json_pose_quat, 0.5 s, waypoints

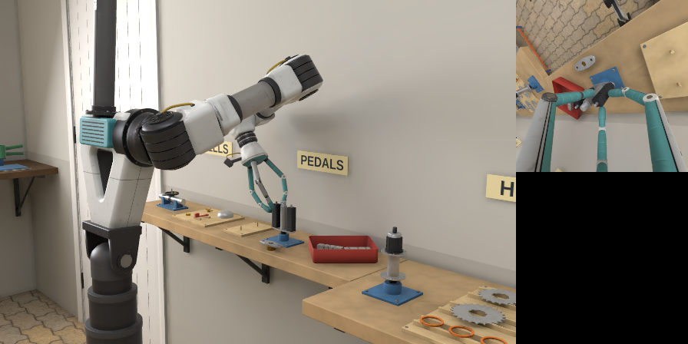R 493 -95 101, 1 -51 -86, 86 45 -26, 33, tips 0 -22 199, 18 10 199, -21 13 199. Camera -689 -1216 469, 70 70 -16, 71 -71 0
{"arm": {"position": [0.493, -0.095, 0.101], "rotation": [0.133, 0.472, 0.841, -0.227], "gripper": 0.033, "thumb": [0.000, -0.022, 0.199], "index": [0.018, 0.010, 0.199], "middle": [-0.021, 0.013, 0.199]}}

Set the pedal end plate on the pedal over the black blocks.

{"arm": {"position": [0.484, -0.084, 0.131], "rotation": [0.137, 0.511, 0.821, -0.214], "gripper": 0.048, "thumb": [0.000, -0.032, 0.199], "index": [0.028, 0.016, 0.199], "middle": [-0.028, 0.016, 0.199]}}
